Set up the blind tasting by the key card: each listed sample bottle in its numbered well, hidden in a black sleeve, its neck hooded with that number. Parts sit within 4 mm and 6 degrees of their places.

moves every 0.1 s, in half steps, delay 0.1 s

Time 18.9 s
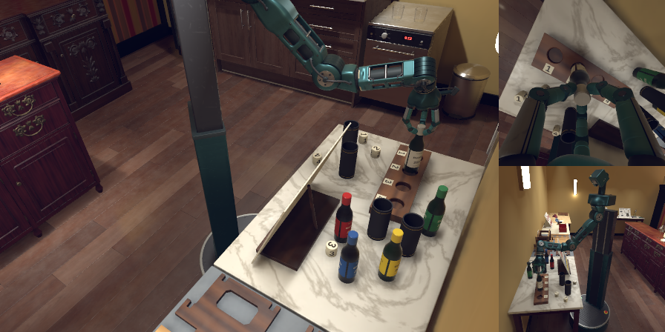C540 R629686506510599493451499413019t500482653i515509652m484509651e554636519

R500526500
R500522500
R500512500
R498502501
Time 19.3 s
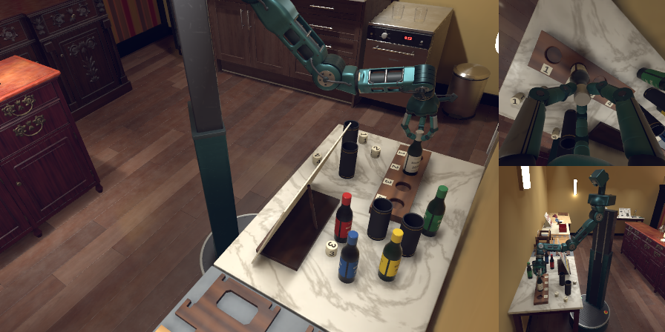C540 R629692506509599493451499413019t500482653i515509652m484509651e554636519

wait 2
Rt500510496i489494495m512493494
Rt500503498i496498498m504497498
R500498500t500499500i501500500m499500500
R500494500t500499500i501501500
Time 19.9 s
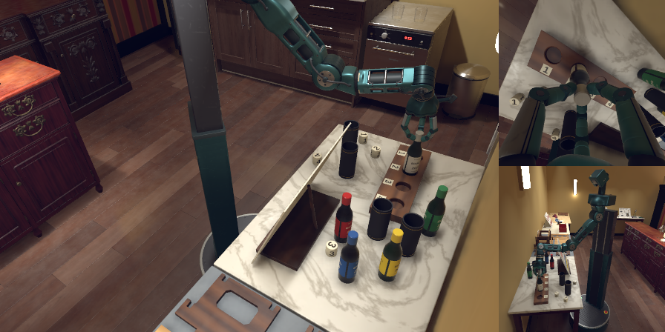C540 R629692506509599493451499413020t500481653i515509652m484509651e553636519

R500484500t500499500i502501500m499501500
R499470498500502500500t500498500i502501500m498501500
R498448492500508500500t500494500i505503500m495503500
R492434479499514498500t500492499i506504500m492504500
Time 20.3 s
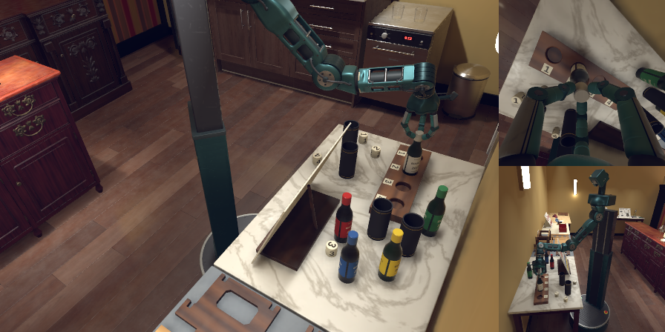C540 R629689506509599493450499413025t500479653i517510652m482510652e553636519

R482432453499522496500m494503500
R471442429499526496500t500497500m497502501
R464456408498528494500i502501500
R461470399498530494500i502501500
